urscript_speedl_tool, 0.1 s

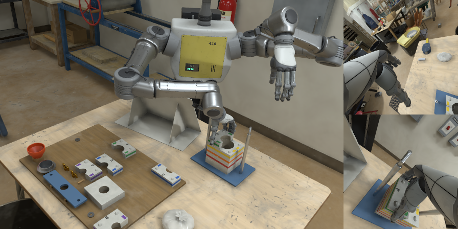R 254 814 1161, 0 100 0, 70 0 72, 104, tips 8 -13 132, 26 112 135, 7 109 136, -11 110 132. L 383 490 999, 0 100 0, -2 0 100, 104, tips 9 10 133, 25 -112 135, 6 -113 135, -11 -113 131. Base. Camera 953, 3 52 85, 100 -6 0

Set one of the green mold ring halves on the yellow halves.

speedl(in_tool([0.000, 0.000, 0.000, 0.00, 0.00, 0.00]), a=5) # right
rq_move(0) # right
set_thumb([0.000, 0.000, 0.000]) # right
set_index([0.000, 0.000, 0.000]) # right
set_middle([0.000, 0.012, -0.010]) # right
set_ring([0.000, 0.000, 0.000]) # right
speedl(in_tool([0.000, 0.000, 0.000, 0.00, 0.00, 0.00]), a=5) # left
rq_move(0) # left
set_thumb([0.000, 0.000, 0.000]) # left
set_index([0.000, 0.000, 0.000]) # left
set_middle([0.000, 0.000, 0.000]) # left
set_ring([0.000, 0.000, 0.000]) # left
set_base([0.000, 0.000, 0.00])
